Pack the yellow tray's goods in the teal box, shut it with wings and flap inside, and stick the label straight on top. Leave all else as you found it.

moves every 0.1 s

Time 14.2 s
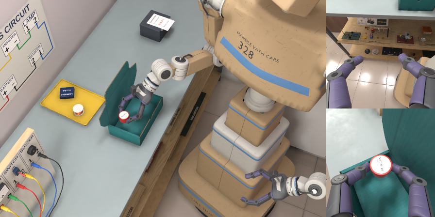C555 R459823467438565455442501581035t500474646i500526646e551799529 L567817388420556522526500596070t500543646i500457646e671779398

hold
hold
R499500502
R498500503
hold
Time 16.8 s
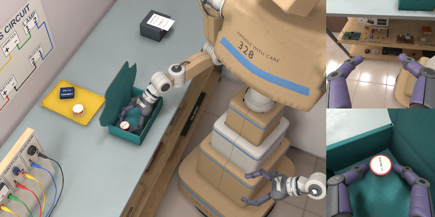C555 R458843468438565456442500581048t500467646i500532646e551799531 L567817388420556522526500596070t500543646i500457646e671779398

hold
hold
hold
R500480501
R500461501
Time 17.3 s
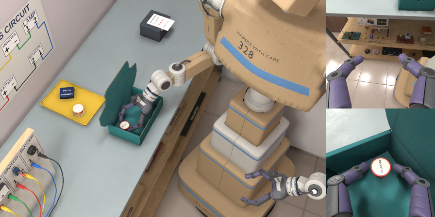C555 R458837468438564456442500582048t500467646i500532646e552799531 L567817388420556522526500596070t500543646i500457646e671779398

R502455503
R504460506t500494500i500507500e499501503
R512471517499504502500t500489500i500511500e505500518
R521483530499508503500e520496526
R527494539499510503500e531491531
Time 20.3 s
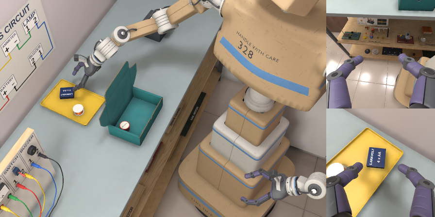C555 R400829516433574490485500599070t500456646i500543646e499782558 L567817388420556522526500596070t500543646i500457646e671779398

R474497487
R491497496500500500500
hold
hold
hold
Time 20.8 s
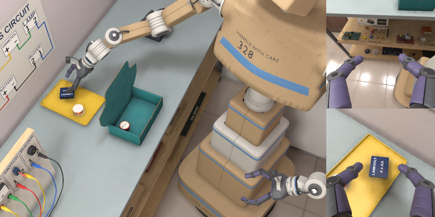C555 R395829514434574490485500599070t500456646i500543646e493780551 L567817388420556522526500596070t500543646i500457646e672779398

hold
R502498500
hold
R502498500
hold
hold
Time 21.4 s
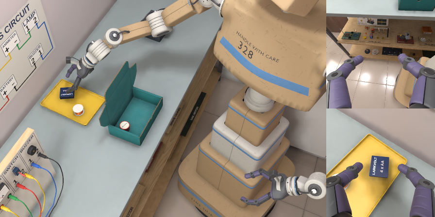C555 R395829514434574490485500599070t500456646i500543646e493780551 L567817388420556522526500596070t500543646i500457646e671779398

R496513499
R492527498
R493528499
R497523500t500506500i500494500
R500516500t500502500i500498500
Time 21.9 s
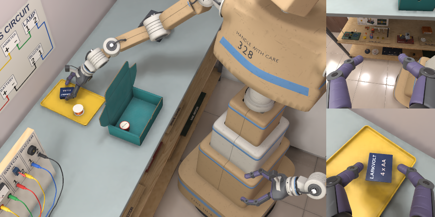C555 R392841513434575490485500599067t500458646i500542646e491779546 L567817388420556522526500596070t500543646i500457646e671779398

R501508500500499501500t500506500i500491500
Rt500505500i500495500
R501500501500500500500i500495500
Rt500505500i500495500
Rt500505500i500495500
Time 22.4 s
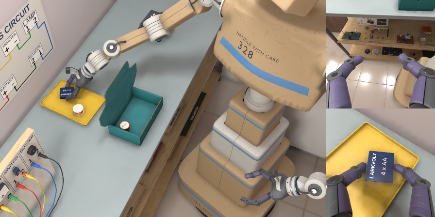C555 R392844513434574489484500599051t500466646i500533647e490779544 L567817388420556522526500596070t500543646i500457646e671779398

Rt500499500i500495500
Rt500502500
Rt500508499i500488498
Rt500514497i500482495
Rt500514497i500481495
Rt500515496i500480494
hold
Rt500515497
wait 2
R506479501e502500513
R512463502e507501524
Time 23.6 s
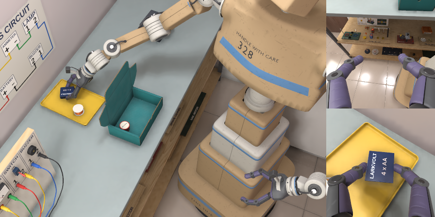C555 R393841513434574489484500599047t500468646i500531646e491779547 L567817388420556522526500596070t500543646i500457646e671779398

R522463507500497501500
R532474512499494502500
R542484518499491503500
R548493520499490503500
R551497521499489503500e542500543
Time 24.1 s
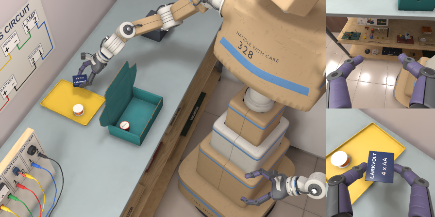C555 R411829520433572481473500596047t500468646i500531646e506783566 L567817388420556522526500596070t500543646i500457646e671779398

R553499522498488503500e545495543
R553498522498488503500e547491539
R553498522499488503500e550489534
R552498521499488503500e550486529
R551498519498488504500e550483524
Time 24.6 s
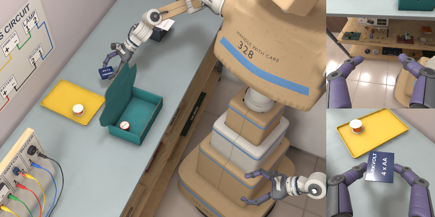C555 R439829530435567465453501588047t500468646i500531646e532778586 L567817388420556522526500596070t500543646i500457646e671780398

R552497514498488504500
R552496508498488504500
R553495501497487504500
R551495493496487504500e542488500
R550494485496486503500e540495492
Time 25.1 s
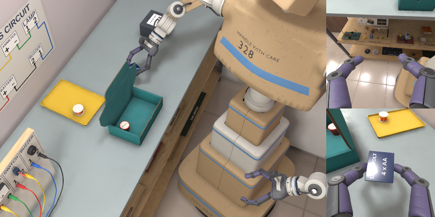C555 R466827532440561448435500576047t500468646i500531646e557770591 L567817388420556522526500596070t500543646i500457646e671780398

R546494479496486503500e535501485
R535494472497488502500e523505486
R523493463499491501500e510509488
R511493455500494500500e496516487
R500493451500497499500
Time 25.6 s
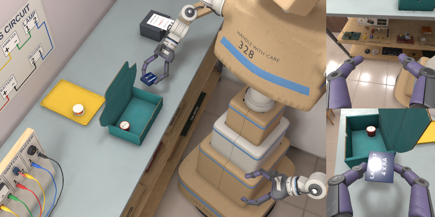C555 R483824514449557436422500562047t500468646i500531646e567774584 L568817388420556522526500596070t500543646i500457646e671779398

R491494452502501497500
R484495455504506496500e469533475
R479497460506510494500e465534467
R476498464507513492500e465534455
R476499470507514493500e472529449
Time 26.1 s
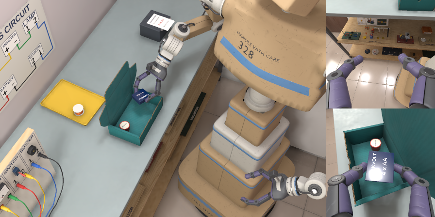C555 R473823491447567448431501572047t500468646i500531646e552791567 L567817388420556522526500596070t500543646i500457646e671779398

R477498473507513494500e476523450
R483499479506510494500e475512468
R492499489e483504486
Re494501498
hold
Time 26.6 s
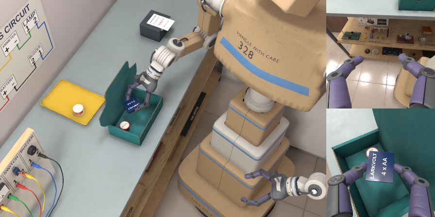C555 R466823482446574461441500581047t500468646i500531646e542797553 L567817388420556522526500596070t500543646i500457646e671780398

hold
hold
hold
R499499502
hold
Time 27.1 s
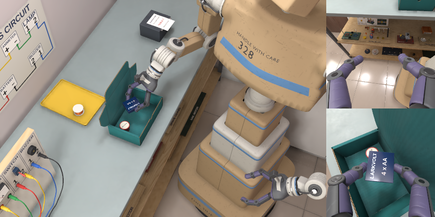C555 R466823482446574461441500581047t500468646i500531646e543798552 L567817388420556522526500596070t500543646i500457646e671780398

hold
R500510501
R499523501500499500500
R499529502
R500530502e500498507
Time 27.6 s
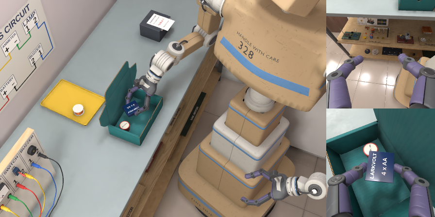C555 R465832482446574460441500581047t500468646i500531646e542797555 L567817388420556522526500596070t500543646i500457646e671780398

R501527501
R501524501
R501517501
R501510501t500511498i500484497
Rt500504499i500495499
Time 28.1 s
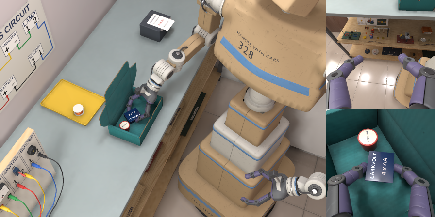C555 R465844483446574460441500581047t500468646i500531647e543797556 L567817388420556522526500596070t500543646i500457646e671780398

Rt500499500i500501500
Rt500497500i500503500
Rt500495500i500504500
Rt500495500i500505500
Rt500497500
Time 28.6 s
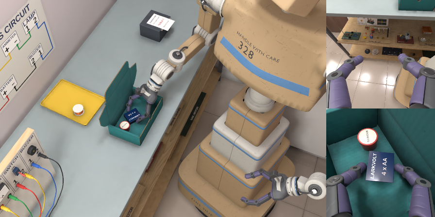C555 R465844483446574460441500581057t500462646i500536647e543797556 L567817388420556522526500596070t500543646i500457646e671780398

Ri500502500
hold
hold
R500481501
R500463501
R501457501
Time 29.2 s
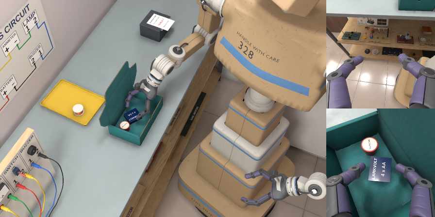C555 R465834483446574460441500581059t500462646i500537647e543797556 L567817388420556522526500596070t500543646i500457646e671780398

R502458503t500499500i500502500e498501496
R510469512498499503500
R519481523495498506500i500501500
R527492533493496508500e547478538
R530499540492496509500
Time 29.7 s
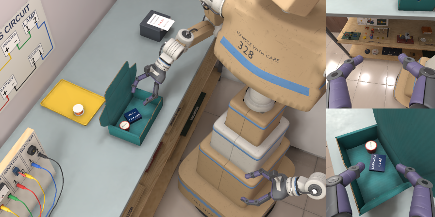C555 R474822493441566453438500578062t500461646i500539647e554792565 L567817388420556522526500596070t500543646i500457646e671779398

R527502545493496509500
R520503548494496507500
R513505550496495505500
R505506550498495503500
R495506546499496501500e494471527
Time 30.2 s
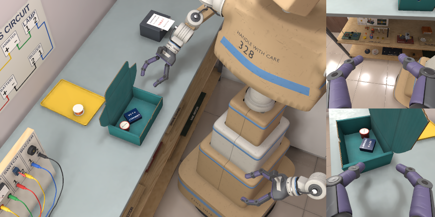C555 R482824518440557444431500573062t500461646i500539647e568769587 L567817388420556522526500596070t500543646i500457646e671779398

R485506541500496500500e489487515
R473505533501496499500e481503506
R463505527502496498500e469513502
R456504519503496497500e456511505
R453504512503496497500
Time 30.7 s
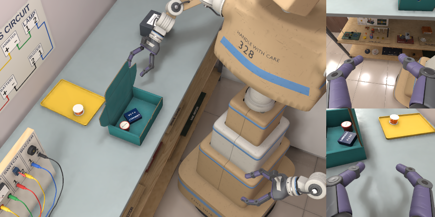C555 R464828532446560441426500567062t500461646i500539647e554769592 L567817388420556522526500596070t500543646i500457646e671779398

R455503502503496498500
R456501493502496498500
R459500482502496499500
R462499474502496499500
R462499468502497499500
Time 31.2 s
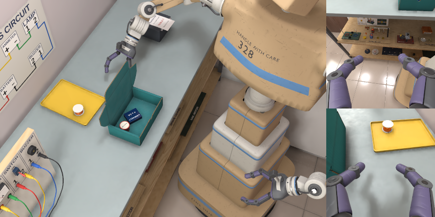C555 R441829524453563438421500561062t500461646i500539647e526772590 L567817388420556522526500596070t500543646i500457646e671779398

R464499466502497499500
R464498465502496499500
R463498464502496499500
R464498464502496499500
R463498464501496500500
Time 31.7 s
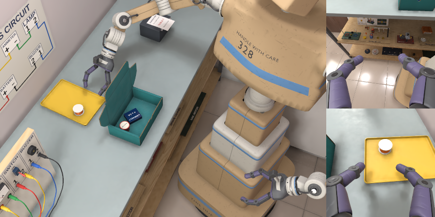C555 R420829505459566437416500555062t500461646i500539647e500773575 L567817388420556522526500597070t500543646i500457646e671779398

R464498465501496500500
R467498467502497499500
R480497479
R495497492500499500500
hold
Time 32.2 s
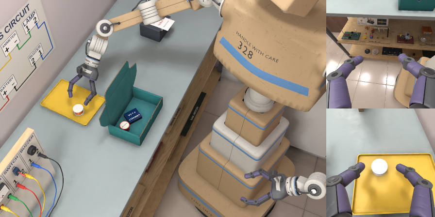C555 R409829494462567436414501551062t500461646i500539647e485769558 L567817388420556522526500596070t500543646i500457646e671779398

hold
R501498500
hold
R499506496
R495519491
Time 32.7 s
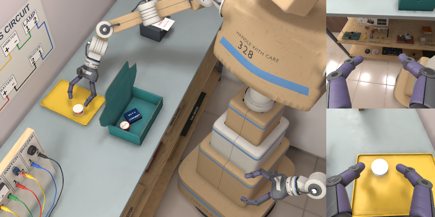C555 R408832492462567436414501551062t500461646i500539647e485769556 L567817388420556522526500596070t500543646i500457646e671779398

R494526490
R498526494
R500520498t500512500i500488500
R501512500
R501505501t500512500i500488500
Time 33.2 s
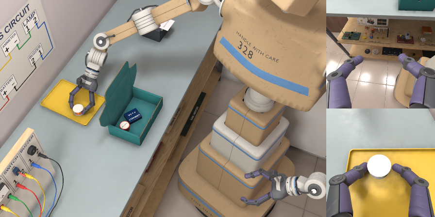C555 R406843490462567436414501551045t500470646i500531647e480768542 L567817388420556522526500596070t500543646i500457646e671779398

Rt500502499i500496499
Rt500507498i500490497
R502498500t500512497i500484495
Rt500510498
Rt500512497i500483495
hold
Rt500512496i500482494
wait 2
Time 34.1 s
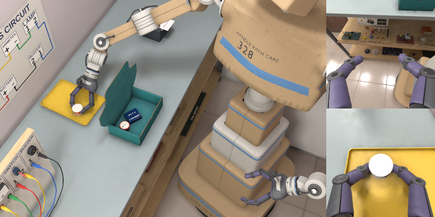C555 R406844490462567436414501551030t500477645i500523646e480768541 L567817388420556522526500596070t500543646i500457646e671779398

hold
R505482503
R508466509
R512462519500501501500
R520472522499502501500
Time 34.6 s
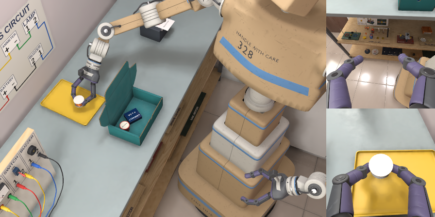C555 R410832495461567437415500552030t500477645i500523646e486771555 L567817388420556522526500596070t500543646i500457646e672779398

R530483528498503501500
R537492533498503501500
R539497536498504501500
R539498537497504502500
R540498537497504502500
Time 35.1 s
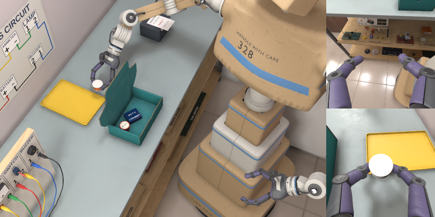C555 R428830511456565438418500558030t500477645i500523646e508776578 L567817388420556522526500596070t500543646i500457646e671779398

R539498537498504501500
R540498537498504501500
R539498535498504501500
R540498529498504501500
R543497523498504502500
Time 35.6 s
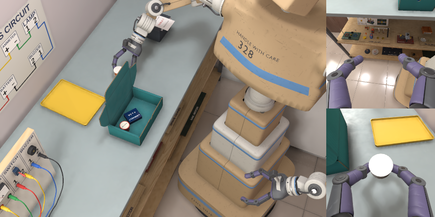C555 R451829531449562440424500565030t500477645i500523646e535774590 L567817388420556522526500596070t500543646i500457646e671779398

R544496513498504502500
R546496503497504502500
R547495492497504502500
R548494484497504502500
R541493476498504502500
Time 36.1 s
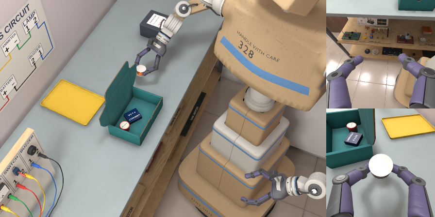C555 R475826528442557442429500571030t500477645i500523646e564773586 L567817388420556522526500596070t500543646i500457646e671779398

R532493469498504501500
R519493462499504500500
R508493456500504500500
R498494452500503499500e501525466
R490495452501503498500e491529464
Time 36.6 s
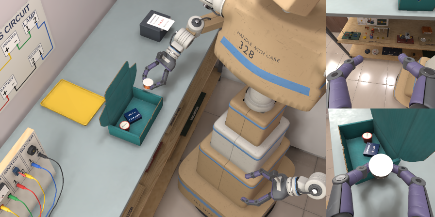C555 R481823508438557446434500575030t500477645i500523646e576780569 L568817388420556522526500596070t500543646i500457646e671779398

R481497455502504497500e481532459
R474498456504505495500e472534451
R470499459505504494500e467530446
R469499461505504494500e466523446
R480499475503503496500
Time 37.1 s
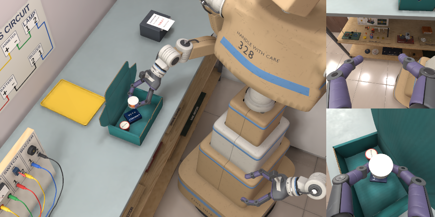C555 R466823483440566455440500580030t500477645i500523646e561796543 L567817388420556522526500596070t500543646i500457646e671780398

R494499493501501498500
hold
hold
hold
hold
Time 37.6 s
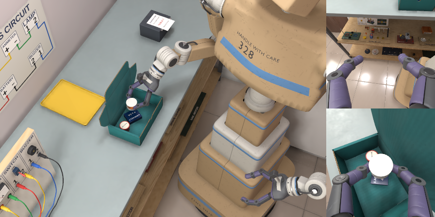C555 R465823482440567456441500581030t500477645i500523646e559797540 L568817388420556522526500596070t500543646i500457646e671780398

R500512501500501500500e500499507
R501526501500502500500e502499509
R501532501e503499505
R501530501e502499501
R501522501e501500501
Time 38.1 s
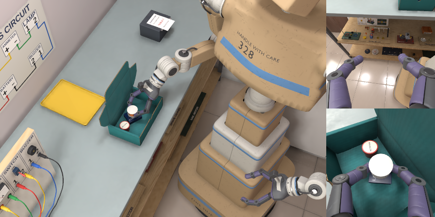C555 R466837482440567457442500582030t500477645i500523646e559797542 L567817388420556522526500596070t500543646i500457646e671779398

R501511501t500509497i500486496
R500504501t500503499i500495499
Rt500499500i500501500
Rt500497500i500503500
Rt500495500i500505500
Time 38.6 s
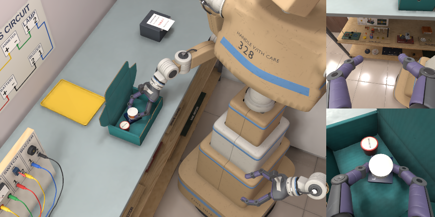C555 R466839482440567457442500582035t500474645i500526646e559797542 L567817388420556522526500596070t500543646i500457646e671780398

Rt500491500i500509500
Ri500507500
hold
hold
Rt500500501i500501501
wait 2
R500480501
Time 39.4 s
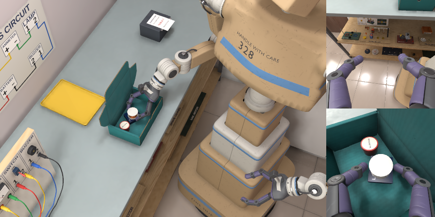C555 R466839482440567457442500582051t500466646i500534647e559797542 L567817388420556522526500596070t500543646i500457646e671780398

R501461501
R505458500500498501500
R508463498499496501500t500506500i500494500
R513469495498490503500t500513500i500488500
R519477492497485504500i500487500
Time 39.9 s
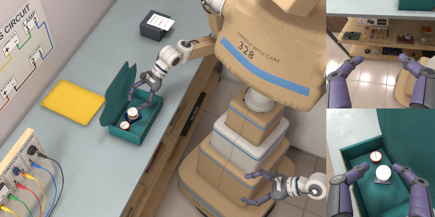C555 R468821481440566454439500579044t500470646i500531647e558797546 L568817388420556522526500596070t500543646i500457646e671780398

R524483491496482504500t500504499i500493499
R525487491496482504500t500502500i500496500
R517493494498488502500i500498500
R507497498499495500500
hold
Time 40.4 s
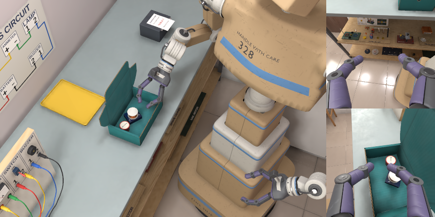C555 R478814477450560438421498561025t500479646i500520647e551794560 L567817388420556522526500596070t500543646i500457646e671780398

hold
R500500501
B501501496
B502503489
B504505481
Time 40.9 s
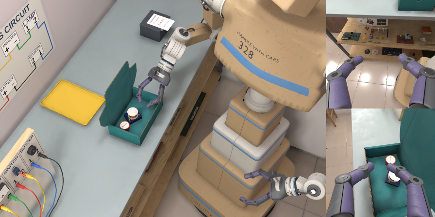C555 R478814478450560438422498562024t500479646i500520647e551794561 L566817388420556523528500596070t500543646i500457646e670780396

B506508473
B508510465
B509512457
B510514451
B512515444
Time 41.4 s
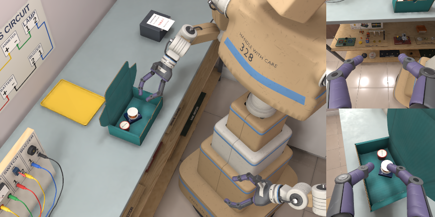C555 R478814487441560445431498572024t500479646i500520647e562794559 L553817386424556534541500591070t500543646i500457646e657780379

B514517438
B515519433
B516519429
B517520424
B518522420
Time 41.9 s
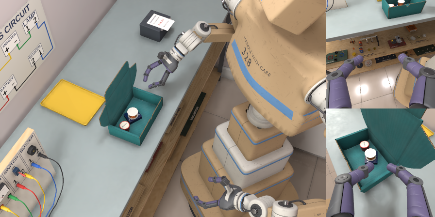C555 R482814502430560460449498586024t500479646i500520647e581794553 L531817387434556550561500580070t500543646i500457646e627780354

B518522419
B519523416
B519523415
B519522416
B519522416
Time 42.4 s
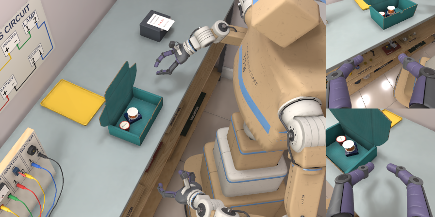C555 R491814521422560483478498598024t500479646i500520647e602794538 L503817396452556568582500557070t500543646i500457646e584780336

B518522420
B518522422
B517520425
B516519429
B515518433
